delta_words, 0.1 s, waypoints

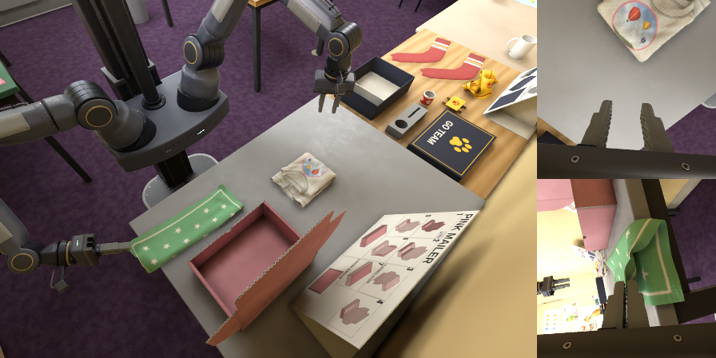R -394 790 283, 93 28 23, -28 96 -6, 2. L 196 620 678, 0 100 1, -99 0 12, 31. Base. Camera 832, 1 83 55, 100 -2 0

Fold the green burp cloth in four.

R left 3 down 23 near 3 tipaway 1 ccw 1 tipright 3 close 2 L right 0 tipaway 0 B500501500
